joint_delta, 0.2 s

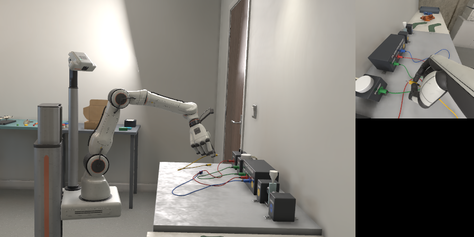R joints -8 12 92 -64 84 117, 683 -61 105, 51 -2 -86, -31 -93 -17, 0, tips 24 53 154, 26 79 157, 9 64 89, -15 61 79, -31 60 72. Torso joints 299. Base. Camera 13 -1872 507, 24 96 -11, 97 -24 3

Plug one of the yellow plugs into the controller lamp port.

R556483510516465455501t501509495i502491495m500499500r500500500l501500500 B500500500
